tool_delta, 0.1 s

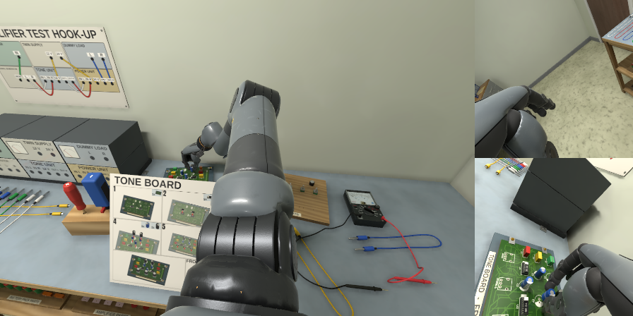R -198 558 714, -6 100 3, -89 -6 44, 0, tips 16 36 123, 24 58 125, 6 45 64, -13 42 57. L -532 225 -267, 0 100 0, 99 0 -12, 96, tips 17 13 122, 29 -106 123, 6 -107 125, -18 -107 121. Base. Head -83 35. Camera 609, 0 58 81, 100 0 0

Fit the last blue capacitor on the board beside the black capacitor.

R500499500500500500500t503511497i499491497m500500500r500499501 L499500500 E501500
